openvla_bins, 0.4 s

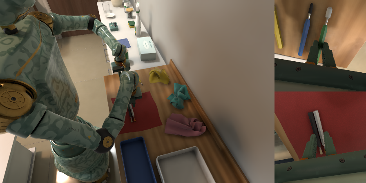R -35 78 875, 1 64 76, 97 -19 15, 19. L -101 -97 1038, 1 64 77, -95 24 -19, 12. Base. Camera 767, -1 -64 -77

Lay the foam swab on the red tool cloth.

126 136 105 128 127 129 55 132 139 107 128 130 130 0 128 128 128
